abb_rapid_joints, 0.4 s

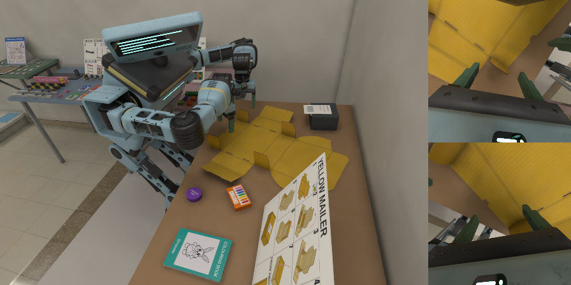R joints 125 9 -86 107 94 -92 46, 393 35 78, -4 2 -100, 79 -61 -4, 95. L joints 123 46 -79 123 96 -96 0, 429 168 104, 0 -6 -100, -98 -21 2, 85. Torso joints 304. Base. Camera 814 -809 720, -40 68 -62, 90 42 -12
T_ROB_R: MoveAbsJ [124.7,9.3,-86.3,107.4,94.0,-92.1,46.0], vmax, fine, tool0;
T_ROB_R: g_MoveTo 94.6;
T_ROB_L: MoveAbsJ [122.8,45.6,-78.9,122.8,96.2,-95.9,-0.1], vmax, fine, tool0;
T_ROB_L: g_MoveTo 85.2;
Set_torso [304.1];
Set_base [0.0,0.0,0.0];

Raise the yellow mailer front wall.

T_ROB_R: MoveAbsJ [120.3,4.8,-87.8,100.1,91.7,-90.7,18.8], vmax, fine, tool0;
T_ROB_L: MoveAbsJ [121.2,46.7,-76.8,122.3,96.9,-97.0,-26.3], vmax, fine, tool0;
Set_base [0.0,0.2,0.0];
